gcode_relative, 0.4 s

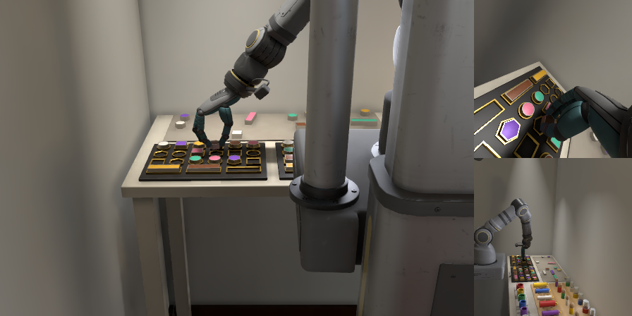R 306 345 40, 0 0 -100, -6 100 0, 15, tips 13 25 104, 18 51 105, 4 55 105. Base. Camera -618 224 430, 91 7 -42, 7 -100 -2

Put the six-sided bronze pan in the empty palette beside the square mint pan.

G91 G1 X-2.0 Y-2.3 Z-2.2 A-0.1 B0.0 C6.5 S0.8
